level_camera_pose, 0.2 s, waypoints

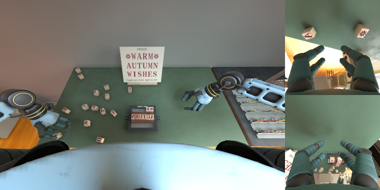R 255 494 225, -39 92 -2, 7 0 -100, 38, tips 19 -27 131, 19 27 131, -19 28 131, -19 -28 131. L -398 497 75, 15 92 -36, 93 -1 37, 39, tips 19 28 131, 19 -28 131, -19 -27 131, -19 27 131. Base. Head 0 60. Camera 586, 0 87 50, 100 0 0
R564624306461592498507500400038t500500500i500500500m500500500r500500500 L400624269515592464593499537039t500500500i500500500m500500500r500500500 B500500500 E500500

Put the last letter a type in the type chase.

R564624306461592498507500400039m500499500r500501500 L386627264523592469581500559039 E501500
